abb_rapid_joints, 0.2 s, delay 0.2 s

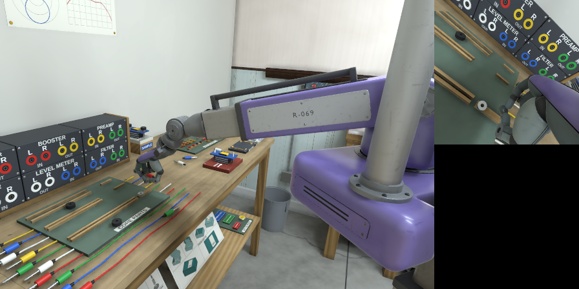R joints -41 74 85 1 -37 -1, 535 443 42, 0 1 -100, 75 66 0, 0, tips 18 35 104, 20 59 104, 7 33 72, -8 28 66, -17 31 58. Torso joints 701. Base. Camera -312 568 466, 87 -37 -32, -38 -92 5
MoveAbsJ [-40.8,73.8,85.5,1.2,-36.5,-1.4], vmax, fine, tool0;
g_MoveTo 0.0;
Set_thumb [17.6,35.3,104.4];
Set_index [19.9,59.3,104.4];
Set_middle [6.7,32.5,71.9];
Set_ring [-7.6,28.4,65.6];
Set_little [-16.8,30.7,58.0];
Set_torso [701.2];
Set_base [0.0,0.0,0.0];

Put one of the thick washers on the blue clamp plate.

MoveAbsJ [-40.6,76.1,77.2,-0.8,-38.9,0.9], vmax, fine, tool0;
g_MoveTo 0.4;
Set_thumb [18.2,42.7,100.0];
Set_index [20.5,50.9,99.5];
Set_middle [6.6,32.5,70.6];
Set_ring [-7.7,28.5,64.0];
Set_little [-16.2,30.8,58.4];
Set_base [0.0,0.1,0.0];
